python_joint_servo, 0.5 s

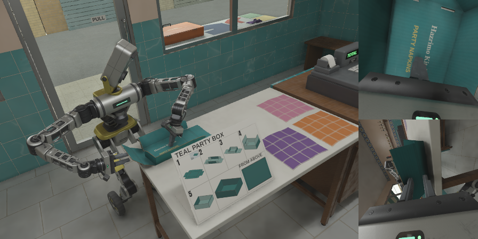R joints 91 73 -107 102 -3 51 -13, 434 -178 898, 14 98 -17, -2 -17 -99, 25. L joints 102 34 -100 92 113 -71 -45, 469 73 857, -4 -34 -94, -99 14 -1, 0. Torso joints 267. Base. Camera 1429 -540 1732, -69 49 -54, 63 77 -10
right.servo_j([1.582, 1.270, -1.872, 1.783, -0.053, 0.891, -0.233])
right.gripper.move(0.025)
left.servo_j([1.776, 0.596, -1.753, 1.601, 1.981, -1.239, -0.778])
left.gripper.move(0.000)
torso.move(0.267)
base.move(0.000, 0.000, 0.000)

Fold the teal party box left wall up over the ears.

right.servo_j([1.630, 1.135, -1.871, 1.854, -0.033, 0.700, -0.165])
right.gripper.move(0.081)
left.servo_j([1.766, 0.593, -1.759, 1.598, 1.976, -1.233, -0.781])
